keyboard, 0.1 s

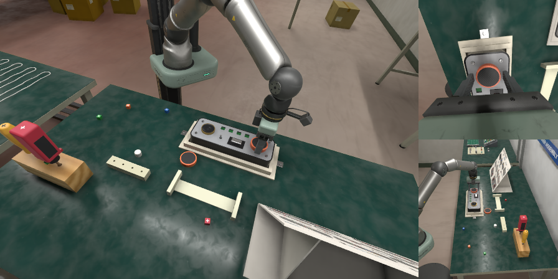R 201 476 409, -1 100 0, -36 0 -93, 66. Base. Camera 550, 5 76 65, 100 -6 0

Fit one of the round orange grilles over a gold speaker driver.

> r3
